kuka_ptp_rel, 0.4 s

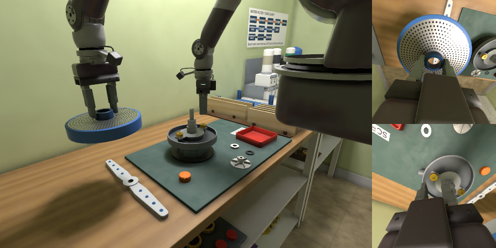R joints -16 55 10 83 0 33 155, 507 -58 1034, 0 -1 -100, -67 74 0, 36. L joints 15 42 19 73 0 46 -15, 526 313 1114, -1 0 -100, -1 -100 0, 47. Torso joints 917. Base. Camera -6 497 1266, 70 -62 -36, -68 -74 -3

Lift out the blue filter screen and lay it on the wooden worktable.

R: PTP_REL {A1 -0.16, A2 3.83, A3 0.78, A4 -2.59, A5 -0.28, A6 -2.22, A7 2.35}
L: PTP_REL {A1 8.26, A2 15.71, A3 -1.97, A4 -12.46, A5 0.01, A6 -1.36, A7 -8.25}
L: GRIP(37.3)
